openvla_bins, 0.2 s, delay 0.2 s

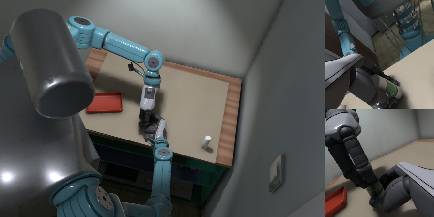R -72 48 1373, -72 -31 62, 66 -58 47, 27, tips 15 26 124, 21 67 125, 4 69 124. L -70 20 1327, -10 54 83, 5 -84 55, 26, tips 14 -22 124, 24 -62 126, 6 -65 125. Base. Camera 1201, 10 -55 -83

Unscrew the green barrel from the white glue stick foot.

128 128 128 125 143 151 34 128 128 128 128 128 128 128 128 128 128 128 129 135 85 66 31 128 128 128 128 128 128 128 128 128 128 128 128
